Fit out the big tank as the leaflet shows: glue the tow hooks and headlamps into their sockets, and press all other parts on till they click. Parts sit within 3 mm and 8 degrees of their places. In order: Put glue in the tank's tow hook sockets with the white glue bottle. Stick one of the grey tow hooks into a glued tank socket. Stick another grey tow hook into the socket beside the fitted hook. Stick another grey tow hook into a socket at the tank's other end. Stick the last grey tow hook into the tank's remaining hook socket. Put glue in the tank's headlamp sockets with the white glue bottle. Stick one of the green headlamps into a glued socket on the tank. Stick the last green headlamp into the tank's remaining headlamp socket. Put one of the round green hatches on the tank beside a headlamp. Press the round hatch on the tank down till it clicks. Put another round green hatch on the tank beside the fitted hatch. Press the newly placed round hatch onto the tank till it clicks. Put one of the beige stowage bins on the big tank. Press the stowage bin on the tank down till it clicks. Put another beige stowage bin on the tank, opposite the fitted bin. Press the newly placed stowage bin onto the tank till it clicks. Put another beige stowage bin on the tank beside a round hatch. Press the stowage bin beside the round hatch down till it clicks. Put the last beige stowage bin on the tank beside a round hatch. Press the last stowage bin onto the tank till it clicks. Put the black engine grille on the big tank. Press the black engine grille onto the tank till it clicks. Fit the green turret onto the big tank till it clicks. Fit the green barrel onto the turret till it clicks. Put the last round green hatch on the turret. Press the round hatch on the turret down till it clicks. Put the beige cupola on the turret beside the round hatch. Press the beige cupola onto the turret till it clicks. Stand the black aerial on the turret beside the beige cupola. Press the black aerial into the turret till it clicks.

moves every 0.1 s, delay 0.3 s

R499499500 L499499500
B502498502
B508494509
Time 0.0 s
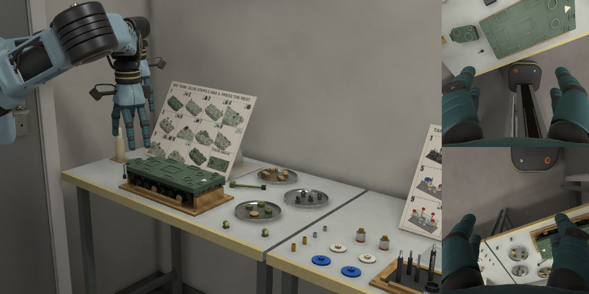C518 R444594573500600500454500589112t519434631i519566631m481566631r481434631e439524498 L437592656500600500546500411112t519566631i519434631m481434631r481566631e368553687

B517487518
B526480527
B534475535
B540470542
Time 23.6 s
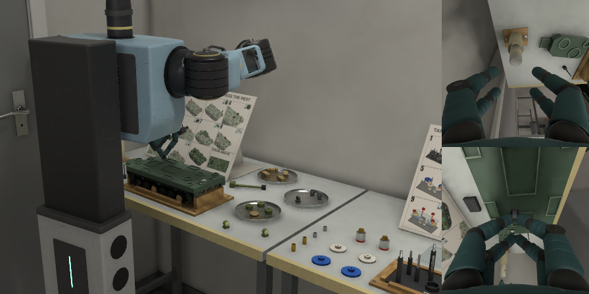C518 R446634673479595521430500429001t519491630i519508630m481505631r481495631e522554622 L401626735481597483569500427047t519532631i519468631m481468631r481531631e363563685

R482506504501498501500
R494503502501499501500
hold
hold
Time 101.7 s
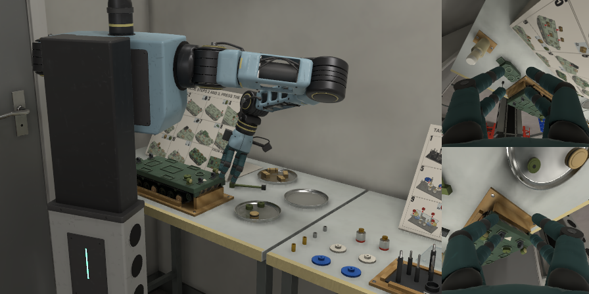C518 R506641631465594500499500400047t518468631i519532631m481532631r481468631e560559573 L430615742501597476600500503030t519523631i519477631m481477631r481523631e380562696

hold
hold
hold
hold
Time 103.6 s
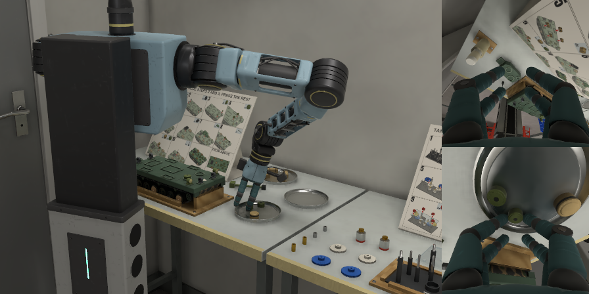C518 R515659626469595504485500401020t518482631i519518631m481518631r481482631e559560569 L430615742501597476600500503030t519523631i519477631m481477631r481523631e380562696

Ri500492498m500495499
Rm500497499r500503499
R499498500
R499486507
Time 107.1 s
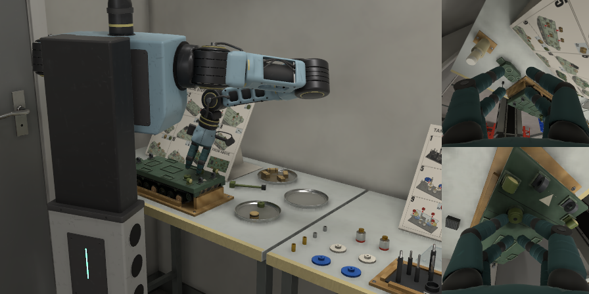C518 R478640649470595503485499401017t518483631i519517631m481510628r481490628e557565609 L430615742501597476600500503030t519523631i519477631m481477631r481523631e380562696

R500501499t500506498
hold
hold
R500501499t500503499i500496499
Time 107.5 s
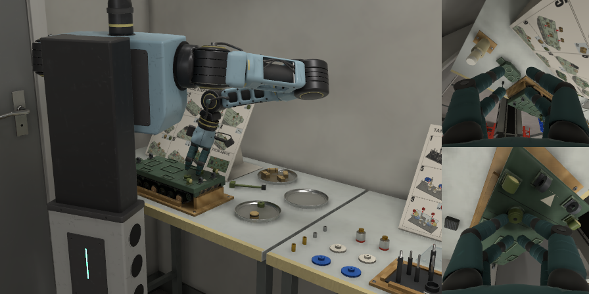C518 R478641649470595503485499401017t518483631i519517631m481510628r481490628e557566609 L430615742501597476600500503030t519523631i519477631m481477631r481523631e380562696

Rt500499500i500499500
Rt500498500i500502500m500502500r500498500
R500499499t500496500i500504500m500505500r500495500
R500495499t500492500i500508500m500510501r500490501
R499491499m500511502r500489502
R500488501t500496500i500504500m500509502r500491502
R500487504m500506502r500494502e501490503
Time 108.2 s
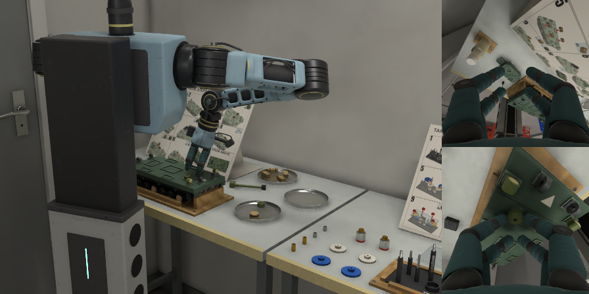C518 R478641649470595504485499401021t518481631i519519631m481512628r481488628e557566609 L430615742501597476600500503030t519523631i519477631m481477631r481523631e380562696

R502491511m500504501r500496501
R503496516501500500500
R503501514
R502504509
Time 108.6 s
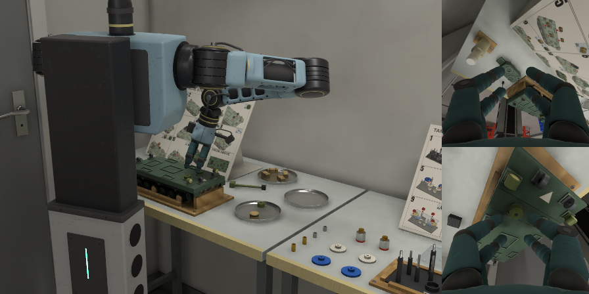C518 R478637650470595504485499401034t518475631i519525631m481522630r481478631e557564609 L430615742501597476600500503030t519523631i519477631m481477631r481523631e380562696

R501507504
R500509500
R500509499
R500511499
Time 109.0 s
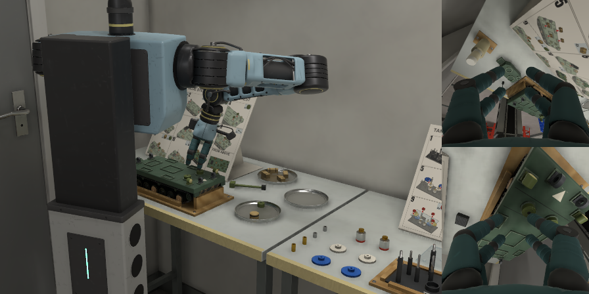C518 R479637655470595504485500401034t518475631i519525631m481524631r481476631e556563611 L430615742501597476600500503030t519523631i519477631m481477631r481523631e380562696

hold
hold
R501501501i500502503
R501493500i500503503
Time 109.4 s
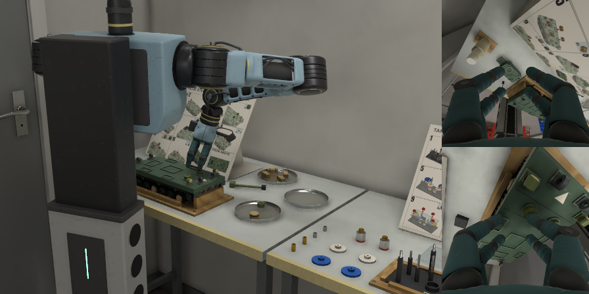C518 R479638655470595504485499401033t518475631i519524630m481524631r481476631e556564612 L430615741501597476600500503030t519523631i519477631m481477631r481523631e380561696

R501492500i500503503
hold
Ri500499500
hold
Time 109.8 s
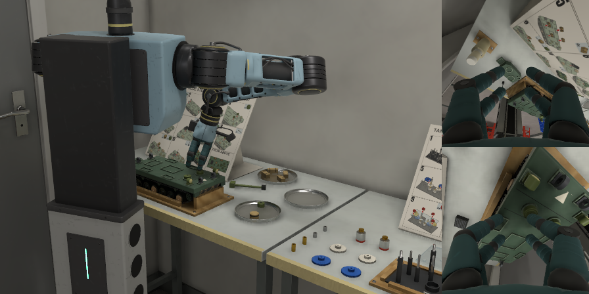C518 R479638655471596503485499401034t518475631i519525631m481524631r481476631e556564612 L430615742501597476600500503030t519523631i519477631m481477631r481523631e381562696

hold
R512495502t500496500i500503499m500505500r500495500
R526490506
R544489512m500504500r500496500
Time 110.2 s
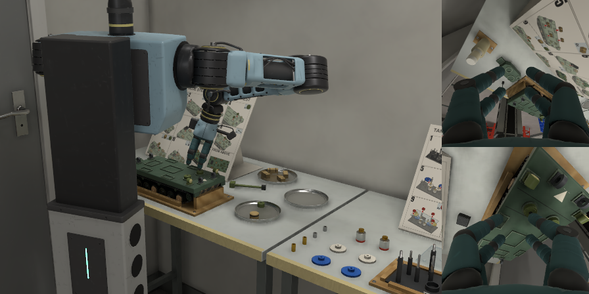C518 R479637655470595504485500401035t518475631i519526632m481524631r481476631e556563611 L430615742501597476600500503030t519523631i519477631m481477631r481523631e380562696

R557492517
R565497522
R567500525
R566504529500500499500
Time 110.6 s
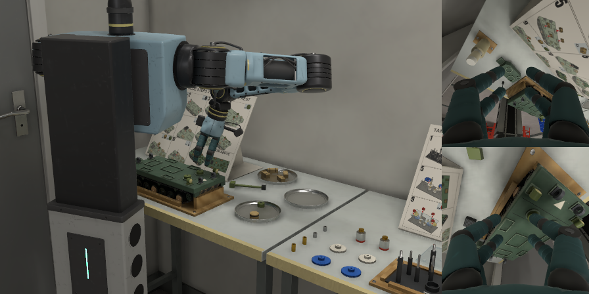C518 R487634657470595504485500401041t518471631i519528631m481529631r481471631e558561606 L430615742501597476600500503030t519523631i519477631m481477631r481523631e380562696

R563506533500500498500e499499506
R559509537500499497500e496499519
R555511542500499496500
R548515549500498495500
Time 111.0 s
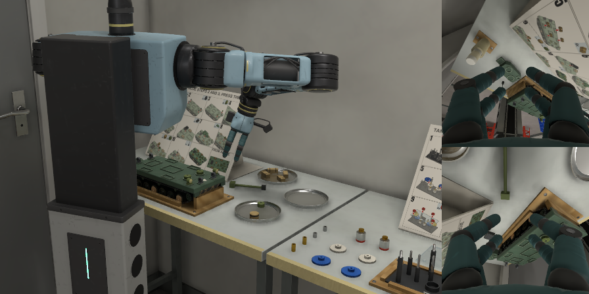C518 R510634666469595504485500401041t518471631i519529631m481529631r481471631e560560598 L430615742501597476600500503030t519523631i519477631m481477631r481523631e380562696

R540518554500498495500
R527523555500498495500
R515526552501498495500
R505526539
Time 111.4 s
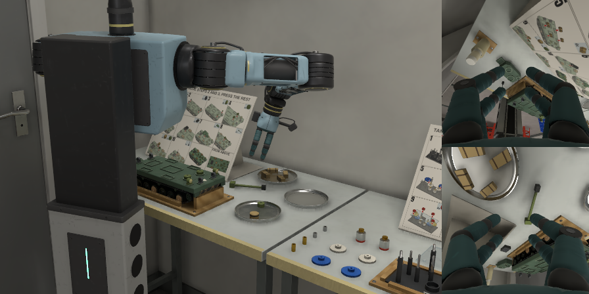C518 R530638681472596503487499401042t518471631i519529631m481529631r481471631e558560607 L430615742501597476600500503030t519523631i519477631m481477631r481523631e380562696

R501523525
R499515511501500497500
R498508504
hold
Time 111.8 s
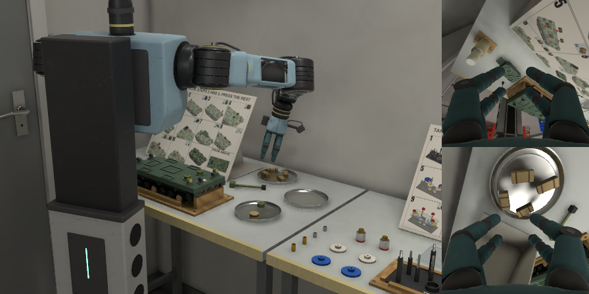C518 R538646699475597501490499401042t518471631i519529631m481529631r481471631e548567625 L430615742501597476600500503030t519523631i519477631m481477631r481523631e380562696

hold
hold
R499499499
hold
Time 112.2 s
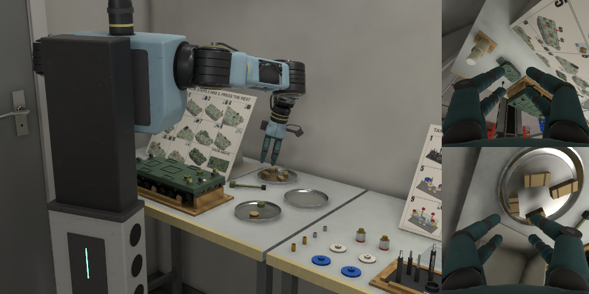C518 R538650702477597502490500401042t518471631i519529631m481529631r481471631e544569629 L430615742501597476600500503030t519523631i519477631m481477631r481523631e380562696

hold
R499498499
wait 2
R499499498
hold
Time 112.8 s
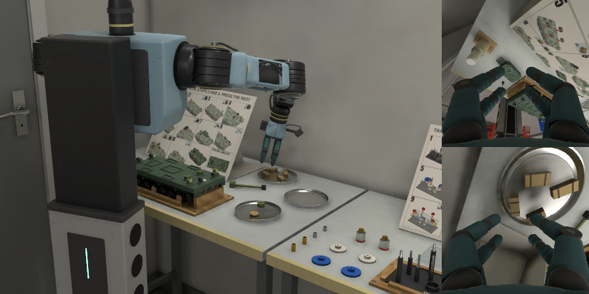C518 R538650702478597502490500401042t518471631i519529631m481529631r481471631e544569629 L430615742501597476600500503030t519523631i519477631m481477631r481523631e380562696

hold
R498497495501514501500
R496495491501528502500
R496495487501540503500
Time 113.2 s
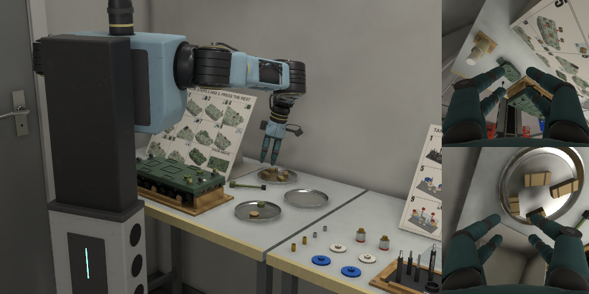C518 R538650702478597502490500401042t518471631i519529631m481529631r481471631e545569629 L430615742501597476600500503030t519523631i519477631m481477631r481523631e380562696

R495497485502544504500
R495498485502545504500
R494499486503545504500e514491477
R494501487503543503500
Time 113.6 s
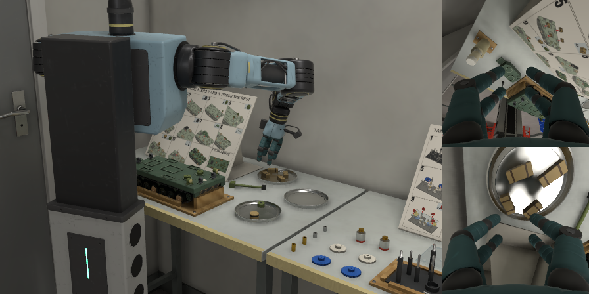C518 R537649699478597511458501409042t518471631i519529631m481529631r481471631e549567623 L430615742501597476600500503030t519523631i519477631m481477631r481523631e380562696

R494502488503539503500
R495502491502526502500
hold
hold
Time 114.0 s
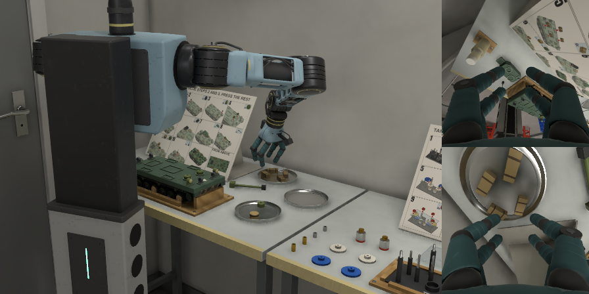C518 R535649695484596525417501444042t518471631i519529631m481529631r481471631e555564613 L430615742501597476600500503030t519523631i519477631m481477631r481523631e380561696

hold
hold
R499509499500501500500t500506500i500494500m500494500r500506500
R499519499t500502500i500498500m500498500r500503500
R499522499t500505499i500492499m500492499r500508499
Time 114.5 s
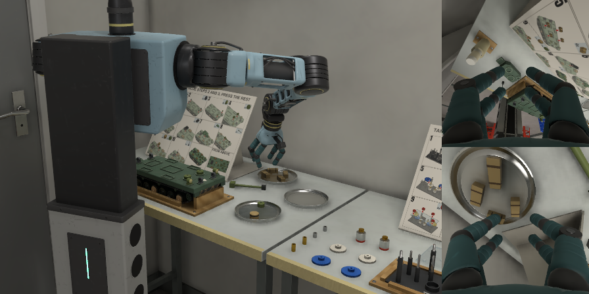C518 R535650694488595529409500459042t518471631i519529631m481529631r481471631e556563611 L430615742501597476600500503030t519523631i519477631m481477631r481523631e380561696

R500518500t500505500i500495500m500495500r500505500
R500510500500500500500
Rt500504501i500496501m500496501r500504501
Rt500501500i500497500m500497500r500503500
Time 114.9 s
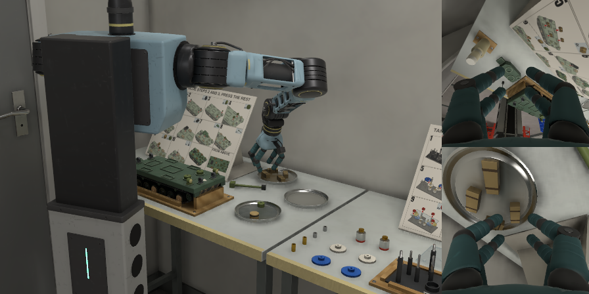C518 R535655694488595528409500460034t518475631i519525631m481526631r481475631e556566612 L430615742501597476600500503030t519523631i519477631m481477631r481523631e380561696

Rt500505499i500491498m500491498r500509498
R499499499t500501500i500499500m500499500r500501500
Rt500504500i500496500m500496500r500504500
R499501499t500504501i500497501m500497501r500503501
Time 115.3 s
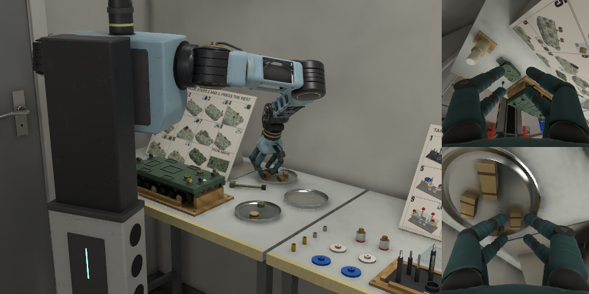C518 R535658694487595528409500460024t518480631i519520631m481520631r481480631e555567613 L430615742501597476600500503030t519523631i519477631m481477631r481523631e380561696

R499503499
R499503499t500502500i500498500m500498500r500502500
Rt500504498i500494498m500494498r500506498
Rt500506497i500491496m500492496r500508496
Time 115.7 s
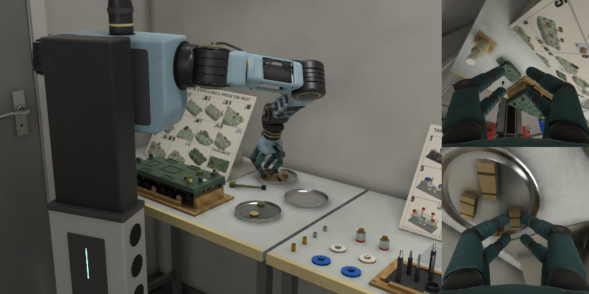C518 R535658694488595528409500460014t518484631i519515631m481515631r481485631e555567613 L430615742501597476600500503030t519523631i519477631m481477631r481523631e380561696

hold
Rt500506498i500490496m500494498r500506498
hold
hold
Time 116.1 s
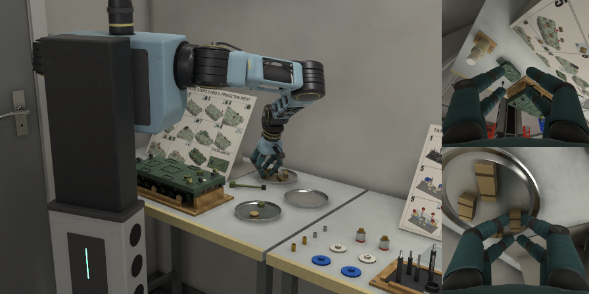C518 R535659694488595528409500460011t518486630i519513631m481509629r481492629e555567613 L430615742501597476600500503030t519523631i519477631m481477631r481523631e380561696

R500497499
R500484499
R499467499
R499447499
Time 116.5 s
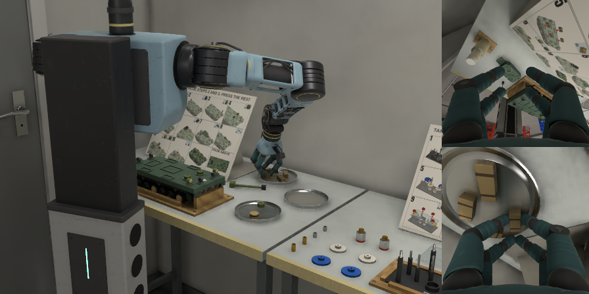C518 R535659694487595528409500460011t518486631i519513630m481507629r481493629e555567613 L430615742501597476600500503030t519523631i519477631m481477631r481523631e380561696

R498434499
R493431495e508473485
R484437489499499500500e506475487
R466456477499497500500
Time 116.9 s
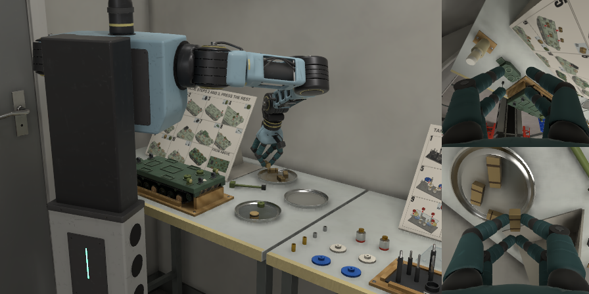C518 R535646694488595529408500460011t518486631i519513630m481507629r481493629e557563610 L430615742501597476600500503030t519523631i519477631m481477631r481523631e380561696

R450475467499496500500
R439490460499495501500
R436496457499495501500
R434498458499494501500
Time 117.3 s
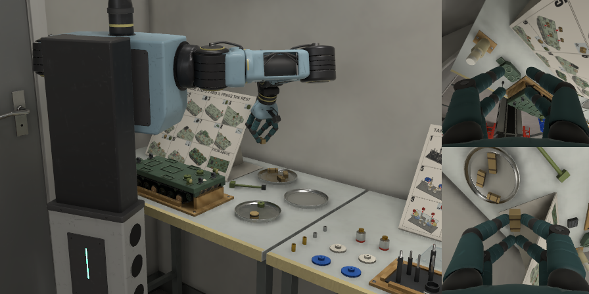C518 R528627689488595529409501458011t518486631i519513630m481507629r481493629e559555604 L430615742501597476600500503030t519523631i519477631m481477631r481523631e380562696

R433500459499494501500e498500511
R432501460499493501500e494500521
R432502461499493501500e491503529
R431502463499492501500e486504539
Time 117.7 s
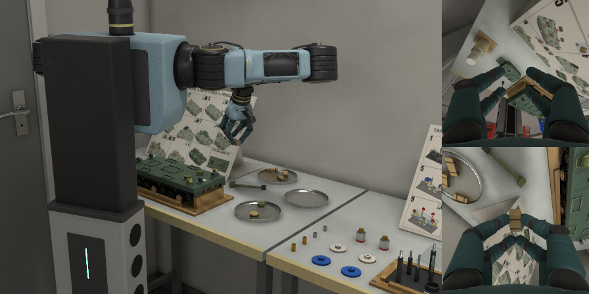C518 R506625675486595528412501453011t518486631i519513630m481507629r481493629e560554601 L430615742501597476600500503030t519523631i519477631m481477631r481523631e380562696

R430503466499492501500
R429505469500491500500
R428506473500490500500
R427508481500489501500e450517561
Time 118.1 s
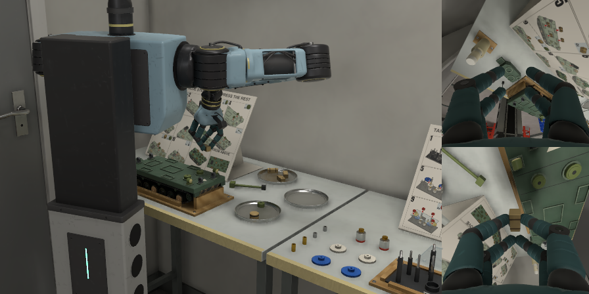C518 R482626662484595526416500446011t518486631i519513630m481507629r481493629e557555610 L430615742501597476600500503030t519523631i519477631m481477631r481523631e380562696

R427511490500488501500e444516557
R434515505500487501500
R444519516500486501500
R464522518500489501500
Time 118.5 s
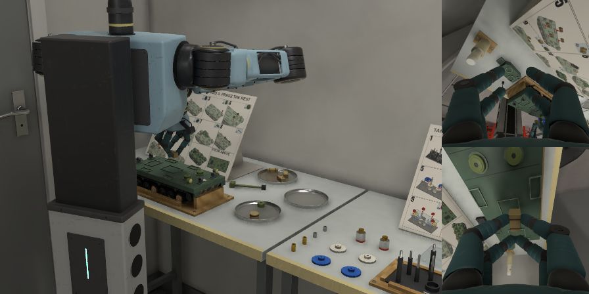C518 R457628654481595524423501436011t518486631i519513630m481507629r481493629e544560632 L430615742501597476600500503030t519523631i519477631m481477631r481523631e380561696

R482523513
R495516507
hold
hold
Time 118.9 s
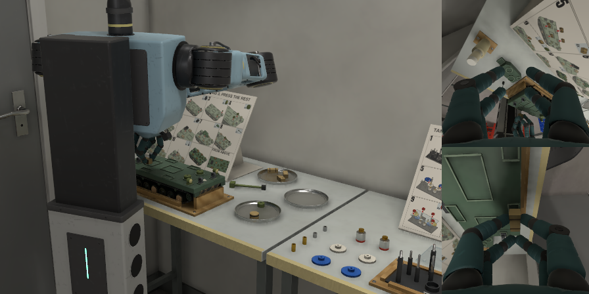C518 R438635658478595520433500426011t518486631i519513630m481507629r481493629e526566645 L430615742501597476600500503030t519523631i519477631m481477631r481523631e380562696

hold
R501500499
hold
hold
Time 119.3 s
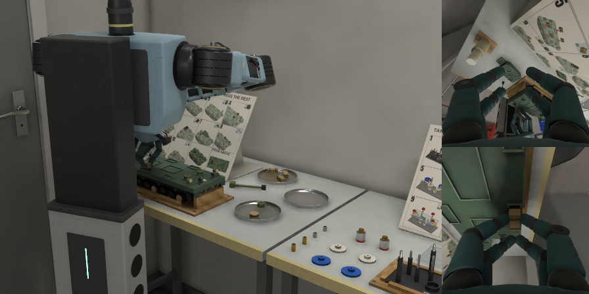C518 R438638659477595520434500425011t518486631i519513630m481507629r481493629e524568646 L430615742501597476600500503030t519523631i519477631m481477631r481523631e380562696

R501500499
R502500499
hold
R501500499
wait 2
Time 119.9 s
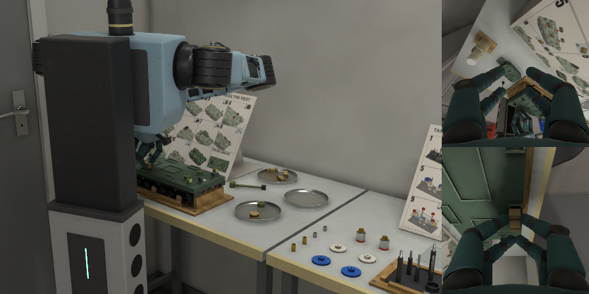C518 R438638660477595520434500425011t518486631i519513630m481507629r481493629e525568645 L430615742501597476600500503030t519523631i519477631m481477631r481523631e380562696

R500501498499500501500
R500503498
R500503499
R499503499
R499503500
R499503500
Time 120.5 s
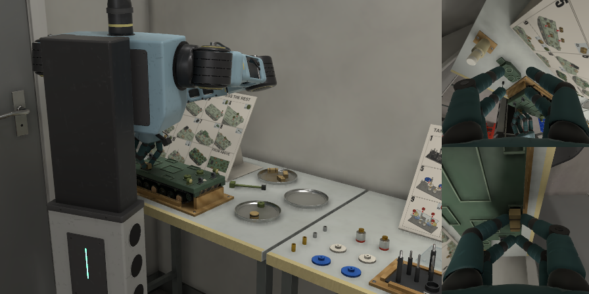C518 R438639659476595520434499425011t518486631i519513630m481507629r481493629e525568645 L430615742501597476600500503030t519523631i519477631m481477631r481523631e380562696

R499503499
R500502499
hold
hold
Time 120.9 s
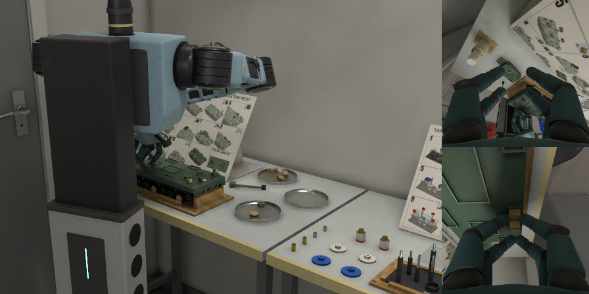C518 R438640660476595519434499425011t518486631i519513630m481507629r481493629e525569645 L430615742501597476600500503030t519523631i519477631m481477631r481523631e380562696

R500501499t500503499i500495498m500499499r500501499
R500502499t500499500i500499500m500501500r500501500
R500501499t500498500i500502500m500502500r500498500
R500500499t500496500i500504500m500504500r500496500
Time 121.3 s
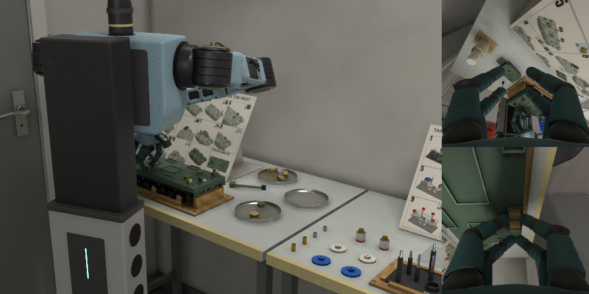C518 R438641660476595519434499425011t518486631i519513630m481507629r481493629e525569645 L430615742501597476600500503030t519523631i519477631m481477631r481523631e380562696

R500495499t500493500i500508500m500510501r500489501e500495501
R500490499m500511502r500488502e501490502
R501486501t500497500m500510502r500490502e502490501
R502486504i500502500r500494501e503492500
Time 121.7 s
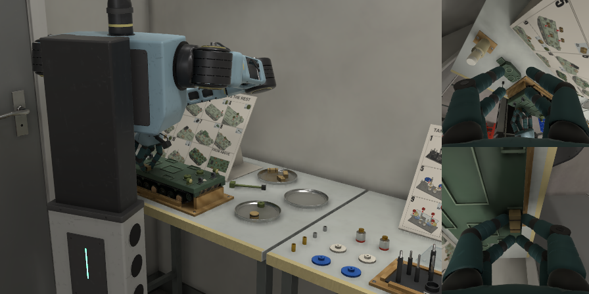C518 R438641660476595519434499425016t518483631i519516631m481509629r481492629e525570645 L430615742501597476600500503030t519523631i519477631m481477631r481523631e380562696

R505490510r500496501e504493499
R507496514501500499500
R506501512m500501500
R504504508
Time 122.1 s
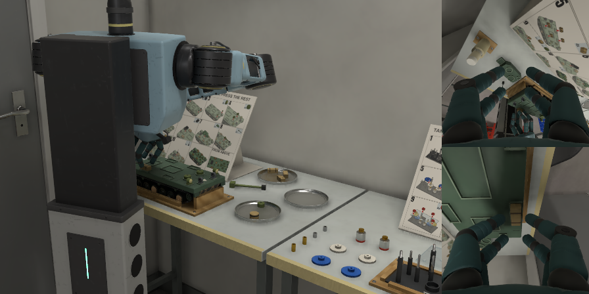C518 R438637660476595520434499425028t518478631i519522631m481520631r481480631e525567645 L430615742501597476600500503030t519523631i519477631m481477631r481523631e380562696

R502507503m500501500
R501509500
R501510499
R501512499
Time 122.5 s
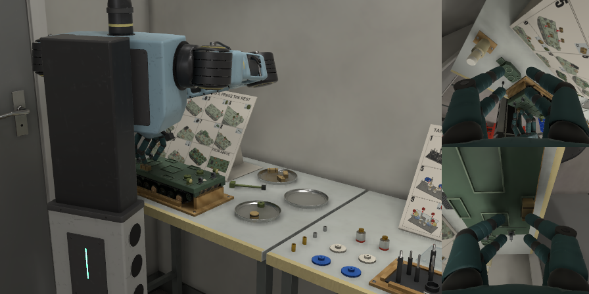C518 R440637665477595520434500425028t518478631i519522631m481521631r481478631e526566645 L430615742501597476600500503030t519523631i519477631m481477631r481523631e380562696

R502512500i500501502
R502509500i500502503
R503502501i500503504
R503494500i500504505
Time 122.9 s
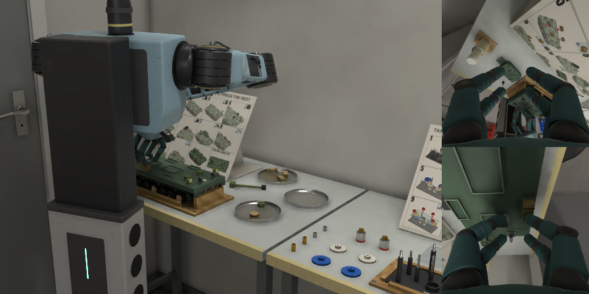C518 R439638665477595519434499425026t518478631i519520629m481522631r481478631e526566645 L430615741501597476600499503030t519523631i519477631m481477631r481523631e380562696

R502493500
Ri500502503
Ri500499500
Ri500498498
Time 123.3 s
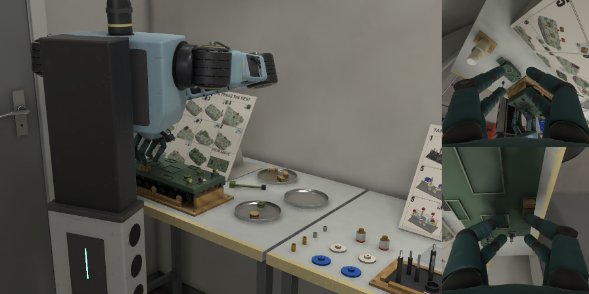C518 R440637665477595519434499425028t518478631i519522631m481522631r481478631e526566645 L430615742501597476600500503030t519523631i519477631m481477631r481523631e381562696

hold
R503499499t500494500i500505499m500506500r500494500
R515493502500502501500t500493501i500507500m500507501r500493500
R531487505501505501500t500494500i500506500m500506500
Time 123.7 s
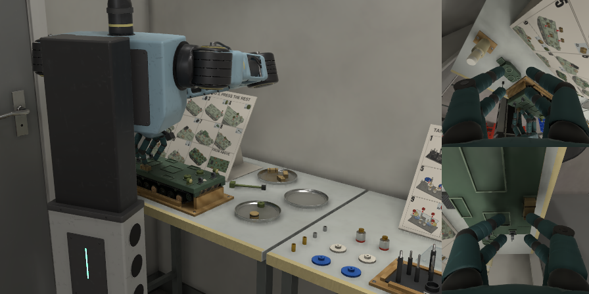C518 R440636665477595520434500425028t518478631i519523632m481522631r481478631e526566645 L430615742501597476600500503030t519523631i519477631m481477631r481523631e380562696

R552486509502508501500e543484471
R568490510502510501500e552484458
R577495512502511502500r500499500e554486447
R580498513502511502500e549490441
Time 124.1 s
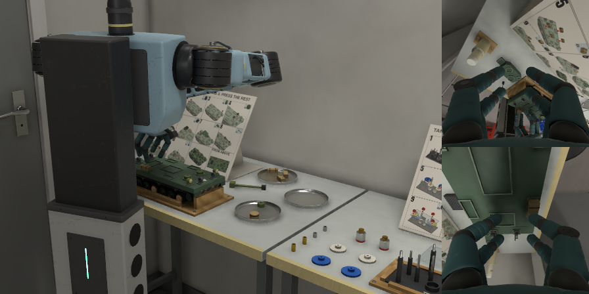C518 R444634666477595521432500426039t518472631i519527631m481527631r481473631e531564643 L430615742501597476600499503030t519523631i519477631m481477631r481523631e380562696

R581501514502512502500e540493440
R581504513502512501500e532493442
R580506513502512501500
R580507514503512501500
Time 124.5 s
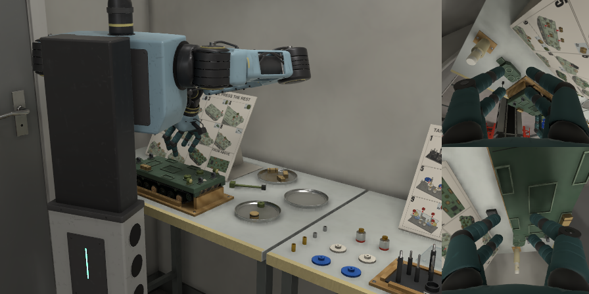C518 R469631671477594526424500435041t518471631i519529631m481529631r481471631e549559626 L430615742501597476600500503030t519523631i519477631m481477631r481523631e380561696

R579509514503512501500
R579511513503512501500
R578514513503512500500
R577517513503512500500e502502485
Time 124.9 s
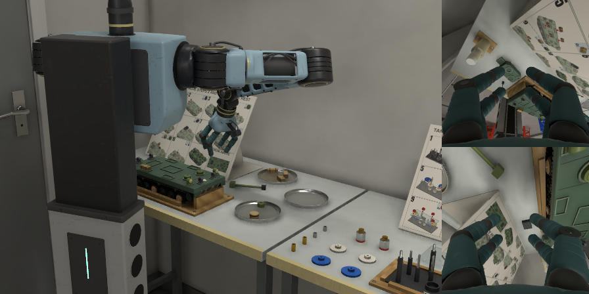C518 R498633676479592532415499447041t518471631i519529631m481529631r481471631e559558606 L430615742501597476600500503030t519523631i519477631m481477631r481523631e380562696

R573522513503511500500e501502493
R567526512503510500500
R550528508502508500500
R531526505501505499500
